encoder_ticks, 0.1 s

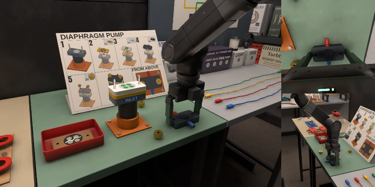R joints -58 40 93 0 48 10, 364 364 20, 0 0 -100, 75 -67 0, 110. Torso joints 430. Camera -204 329 340, 87 29 -40, 32 -95 1
1389,2499,3102,2049,2592,2158,110,430

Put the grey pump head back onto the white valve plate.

1389,2505,3104,2049,2583,2158,110,430
